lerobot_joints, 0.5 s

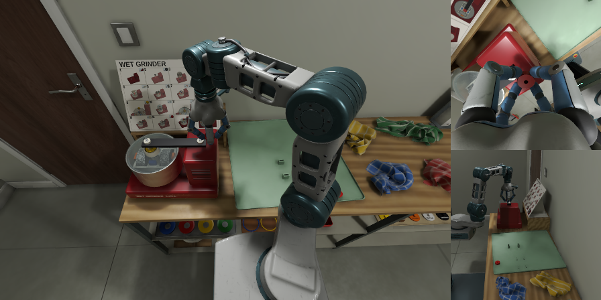R joints 19 -68 8 93 1 79 -139, 455 214 297, 0 0 -100, -99 -12 0, 29, tips 0 -23 156, 24 0 156, 0 25 156, -24 0 156. Torso joints 591. Base. Camera 15 163 776, 62 0 -79, -1 -100 0
{"j1.pos": 19.2, "j2.pos": -67.8, "j3.pos": 7.7, "j4.pos": 93.2, "j5.pos": 1.0, "j6.pos": 79.0, "j7.pos": -139.0, "grip.pos": 18, "thumb_x.pos": 0.0, "thumb_y.pos": -23.3, "thumb_z.pos": 155.9, "index_x.pos": 23.7, "index_y.pos": 0.0, "index_z.pos": 156.4, "middle_x.pos": 0.0, "middle_y.pos": 24.5, "middle_z.pos": 156.3, "ring_x.pos": -24.1, "ring_y.pos": 0.0, "ring_z.pos": 156.2, "t1.pos": 590.6, "forward.pos": 0.0, "left.pos": 0.0, "turn_left.pos": 0.0}

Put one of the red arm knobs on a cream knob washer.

{"j1.pos": 3.3, "j2.pos": -61.6, "j3.pos": 25.0, "j4.pos": 69.2, "j5.pos": -0.6, "j6.pos": 85.7, "j7.pos": -141.6, "grip.pos": 9, "thumb_x.pos": 0.0, "thumb_y.pos": -3.4, "thumb_z.pos": 145.3, "index_x.pos": -7.7, "index_y.pos": 0.0, "index_z.pos": 137.3, "middle_x.pos": 0.0, "middle_y.pos": -6.9, "middle_z.pos": 137.9, "ring_x.pos": 6.9, "ring_y.pos": 0.0, "ring_z.pos": 137.9, "t1.pos": 590.8, "forward.pos": 0.0, "left.pos": 0.1, "turn_left.pos": 0.0}
